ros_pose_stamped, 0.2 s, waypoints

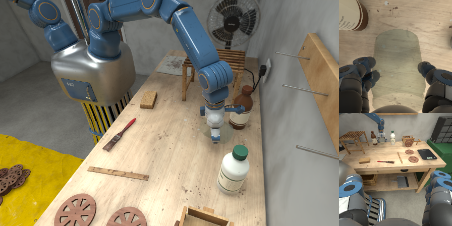R 440 -110 331, 5 93 -37, 100 -8 -6, 115, tips 0 -72 116, 15 70 117, -15 70 117. L 294 714 85, -10 10 -99, 98 21 -8, 71, tips 0 51 116, 15 -43 118, -15 -41 117. Camera 749 719 559, -69 -26 -68, -32 95 -4
right_pose: {position: {x: 0.4403, y: -0.1098, z: 0.3312}, orientation: {x: -0.618, y: -0.549, z: -0.396, w: 0.400}}
right_gripper: {position: 0.1146}
right_thumb: {thumb_x: 0.0000, thumb_y: -0.0716, thumb_z: 0.1158}
right_index: {index_x: 0.0153, index_y: 0.0704, index_z: 0.1174}
right_middle: {middle_x: -0.0153, middle_y: 0.0704, middle_z: 0.1174}
left_pose: {position: {x: 0.2944, y: 0.7136, z: 0.0854}, orientation: {x: -0.630, y: -0.773, z: -0.007, w: 0.073}}
left_gripper: {position: 0.0708}
left_thumb: {thumb_x: 0.0000, thumb_y: 0.0513, thumb_z: 0.1158}
left_index: {index_x: 0.0154, index_y: -0.0433, index_z: 0.1175}
left_middle: {middle_x: -0.0154, middle_y: -0.0411, middle_z: 0.1170}

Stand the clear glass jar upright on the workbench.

right_pose: {position: {x: 0.4404, y: -0.1100, z: 0.3314}, orientation: {x: -0.617, y: -0.549, z: -0.397, w: 0.399}}
left_pose: {position: {x: 0.2912, y: 0.6870, z: 0.0871}, orientation: {x: -0.644, y: -0.764, z: 0.046, w: 0.015}}
left_gripper: {position: 0.0564}
left_thumb: {thumb_x: 0.0000, thumb_y: 0.0402, thumb_z: 0.1153}
left_index: {index_x: 0.0154, index_y: -0.0310, index_z: 0.1156}
left_middle: {middle_x: -0.0152, middle_y: -0.0326, middle_z: 0.1155}
